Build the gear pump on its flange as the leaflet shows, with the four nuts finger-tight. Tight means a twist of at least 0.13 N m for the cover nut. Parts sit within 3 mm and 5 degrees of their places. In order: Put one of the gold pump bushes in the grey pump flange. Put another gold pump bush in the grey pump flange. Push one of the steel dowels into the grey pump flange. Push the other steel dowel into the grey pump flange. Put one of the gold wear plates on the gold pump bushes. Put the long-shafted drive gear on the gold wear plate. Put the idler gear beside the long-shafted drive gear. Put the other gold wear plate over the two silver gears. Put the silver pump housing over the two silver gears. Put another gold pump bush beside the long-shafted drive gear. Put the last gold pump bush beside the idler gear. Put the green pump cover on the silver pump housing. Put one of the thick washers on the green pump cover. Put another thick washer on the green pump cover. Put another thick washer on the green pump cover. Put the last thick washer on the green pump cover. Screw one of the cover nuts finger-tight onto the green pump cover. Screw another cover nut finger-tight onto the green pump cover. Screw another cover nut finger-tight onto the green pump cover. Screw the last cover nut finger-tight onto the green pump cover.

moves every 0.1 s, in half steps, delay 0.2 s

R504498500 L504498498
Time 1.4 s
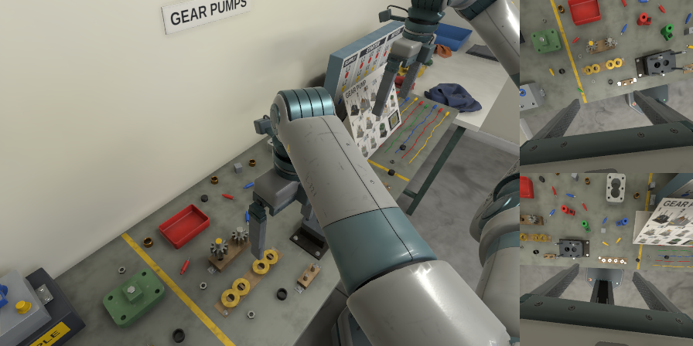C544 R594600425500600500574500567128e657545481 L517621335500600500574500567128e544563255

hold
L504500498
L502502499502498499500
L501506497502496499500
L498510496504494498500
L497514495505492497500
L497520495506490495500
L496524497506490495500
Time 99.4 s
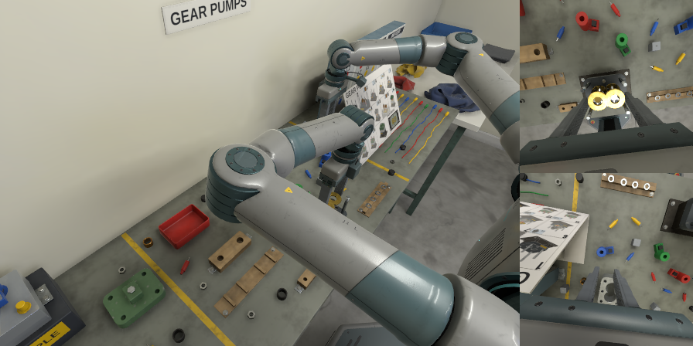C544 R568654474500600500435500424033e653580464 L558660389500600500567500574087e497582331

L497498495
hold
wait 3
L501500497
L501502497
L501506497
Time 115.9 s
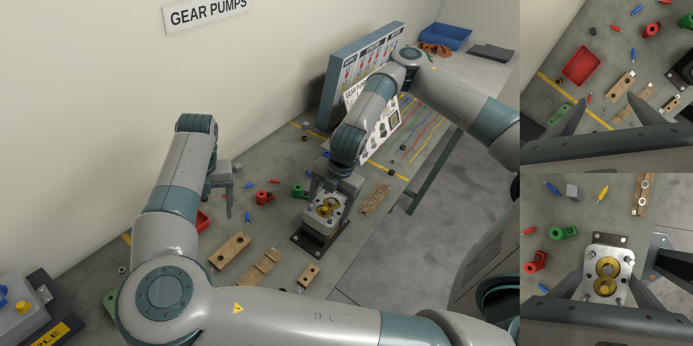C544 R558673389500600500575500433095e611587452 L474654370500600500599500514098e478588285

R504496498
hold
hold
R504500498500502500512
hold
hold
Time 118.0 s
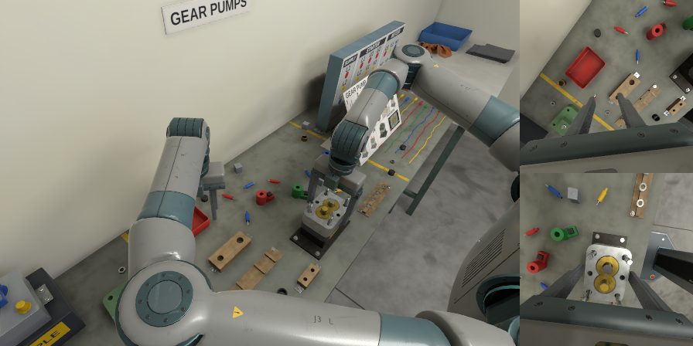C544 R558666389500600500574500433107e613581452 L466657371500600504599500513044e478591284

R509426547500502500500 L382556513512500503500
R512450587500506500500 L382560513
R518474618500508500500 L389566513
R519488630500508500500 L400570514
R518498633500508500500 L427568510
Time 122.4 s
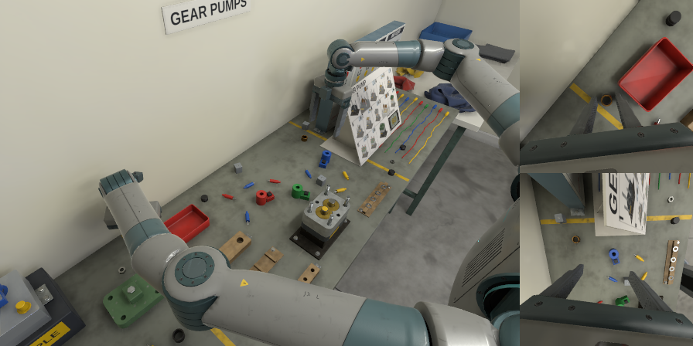C544 R568654474500600500561500421107e653584465 L426691376499599512599500513026e483612303

hold
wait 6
L503476496
L503452496
L504426498e498460501
L510410498e496452500
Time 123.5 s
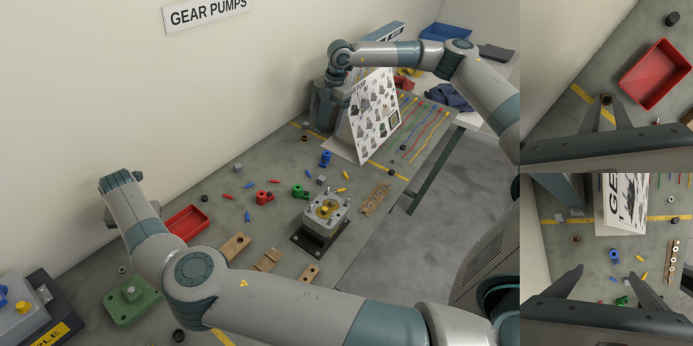C544 R568654474500600500561500421107e653584465 L426687375498599512599500513026e482610302

L530400499e492444477
Re490498498 L557398500500502500500
L586408504
L606420505
L620436505499502498500
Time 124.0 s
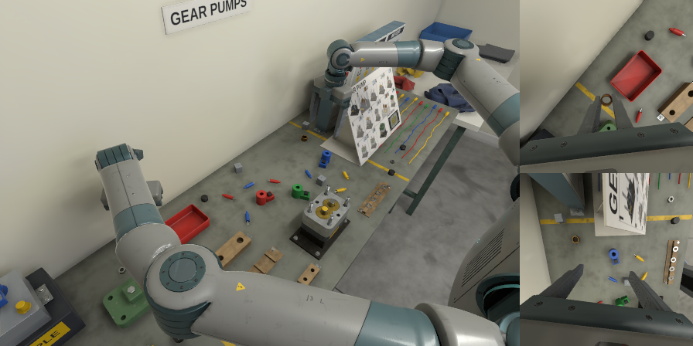C544 R568654474500600500561500421107e653584465 L434668376498599512599501513026e479598294

L627446507
L630456507499504498500
L632460508e499478489
L634466508e501478497
L634468508501504497500e503476505
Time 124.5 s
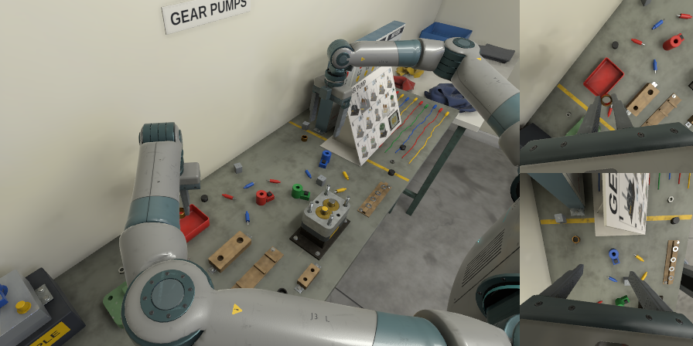C544 R568654474500600500561500421107e653583465 L463656378497599512599501511026e478592286

L634472508
L635474509
L637476509499502498500
L638480510
L637482509499504498500
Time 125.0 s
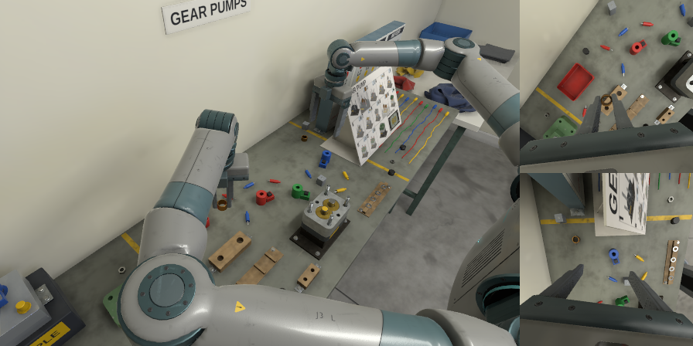C544 R568654474500600500561500421107e653584465 L488651380498599513600501510026e479587287

L637482509e511480548
L637484509
L636486507499502498500
L634492508499504498500
L634492508
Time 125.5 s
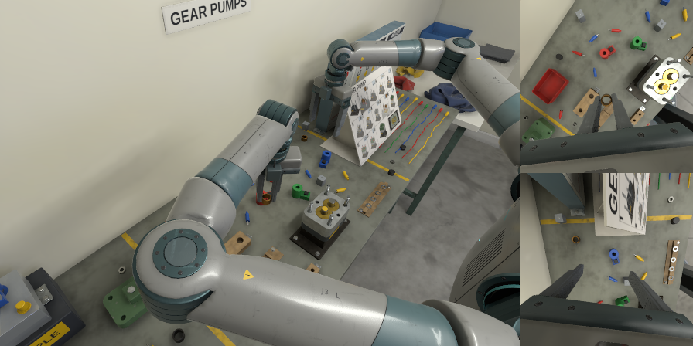C544 R568654474500600500561500421107e653583465 L518648382498599512600501508026e482582298

L634496508
L632502508501502497500
L622518506e536498580
L606534505499502498500
L570548503
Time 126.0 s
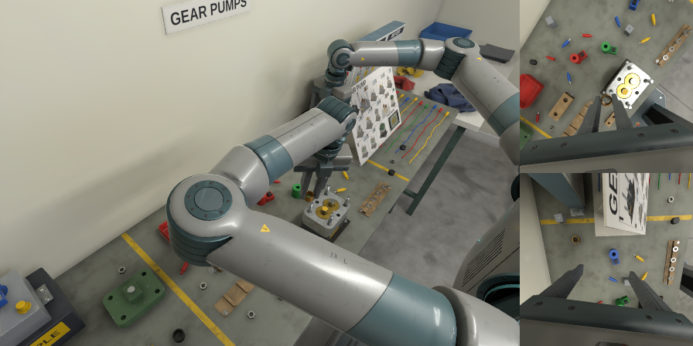C544 R568654474500600500561500421107e653583465 L546648384499599512600500506026e488580315

L535552499
L510538498502502499500
hold
hold
hold
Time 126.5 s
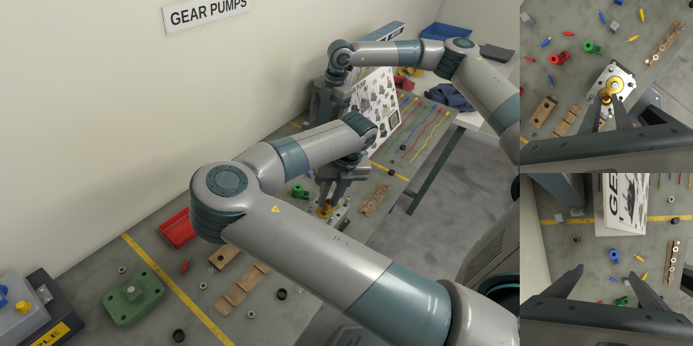C544 R568654474500600500561500421107e653583465 L555657385499599512600500505026e491584322

hold
hold
hold
hold
L497498495
hold
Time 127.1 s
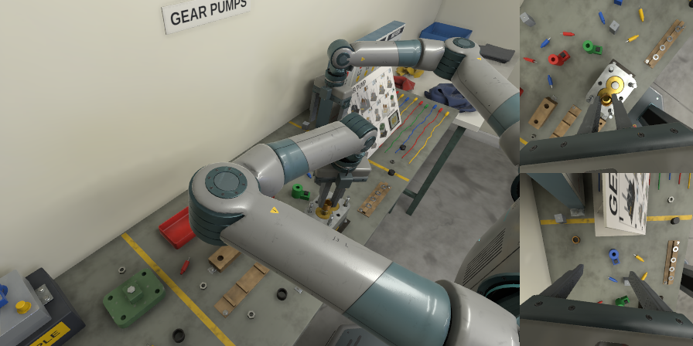C544 R568654474500600500561500421107e653583465 L555657385499599512600500505026e491584322

L498498496
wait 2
L499500498
L501504497
L501506497
L501508497
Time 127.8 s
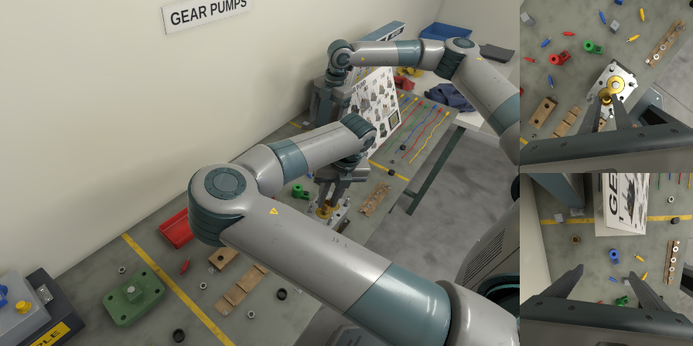C544 R568654474500600500561500421107e653583465 L555657385499599512600500505026e491585322

L501510497
L501512497
L501512497
L499510498
L498510496
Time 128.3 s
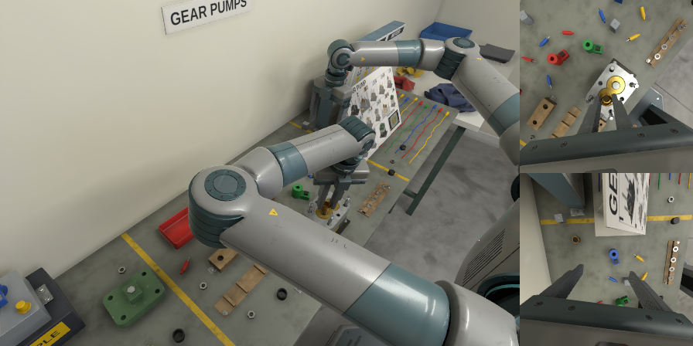C544 R568654474500600500561500421107e653583465 L555660385499599512600500505026e491586322

L500510496
L500512496
L500512496
L500510496
hold
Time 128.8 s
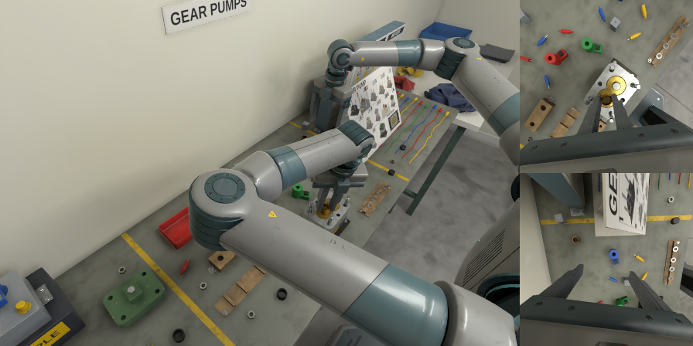C544 R568654474500600500561500421107e653583465 L555662385499599512600500505026e491588322

hold
hold
L501498497500500500510
L501498497500500500508
hold
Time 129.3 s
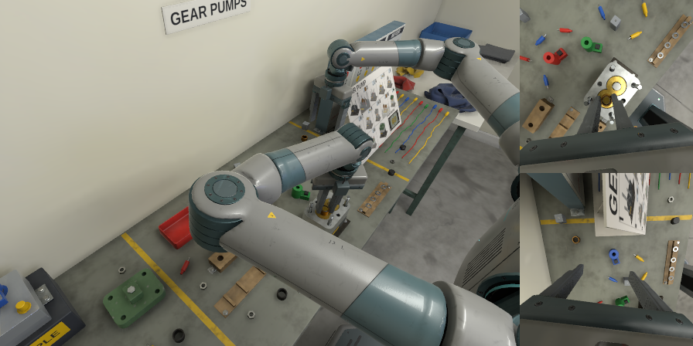C544 R568654474500600500561500421107e653583465 L555664385499599512600500505031e491589322

hold
hold
hold
R498504510505500496460 L498476496
R495514527508500489460 L498454496
R492526548516500482460 L488430493500504500500
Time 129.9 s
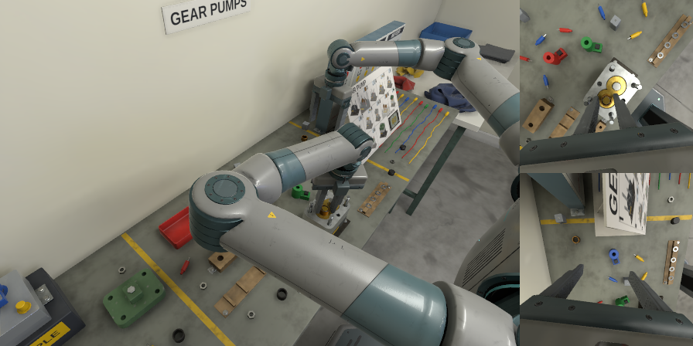C544 R568654475500600500561500421107e653583465 L555663385499599512600500505034e491588322

R489536565519500475466 L472424482498512501500
R485542576523500469500 L438438467496524500500
R483546581525500468500 L406460451496534500500e460490406
R480554585521500475500 L384484442494540501500e454504389
R477560588 L377494436494542501500
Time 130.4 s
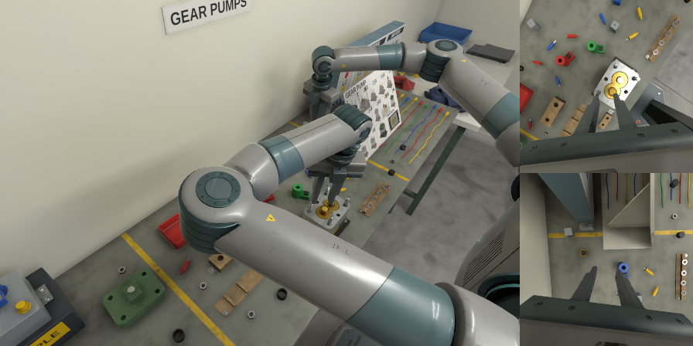C544 R566662489518597513561499421044e636586462 L546650381501599510600500493034e487581312

R478570585508498494500 L377502436494542501500
R481576577 L378504438495542503500
R486570555 L378508438495544503500
R492558530 L375508437495544504500
R497536512 L375510437495544504500e489518415
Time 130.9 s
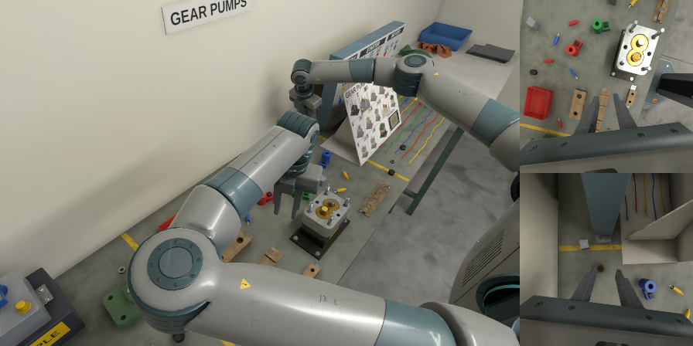C544 R561677506525595518561499421044e620597457 L519650368503600506593500462034e479585288

L375510437495542504500e493516424
L378512438494542505500e495512429
L381512441495542504500
L399510450496536506500
L422508462498528505500
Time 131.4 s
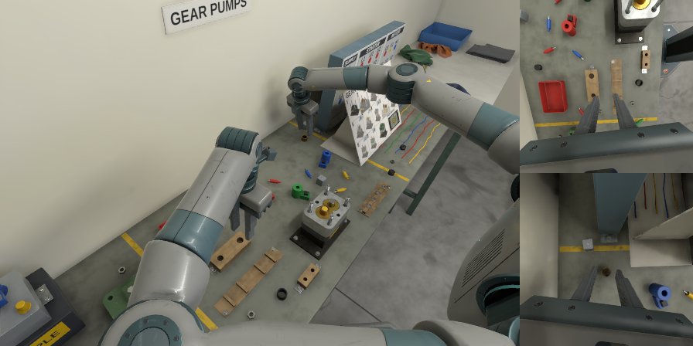C544 R560682508525595519562500421044e618600456 L491653355502600502576499435034e477589270

L457504478
L482500491
hold
hold
hold
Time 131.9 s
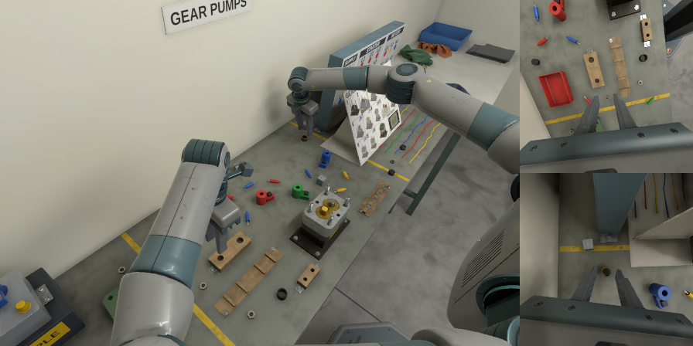C544 R560682508525595519562500421044e618600456 L481654350500600501567500426034e477590264

L502498499
hold
hold
R504498498 L504498503
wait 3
L504498498
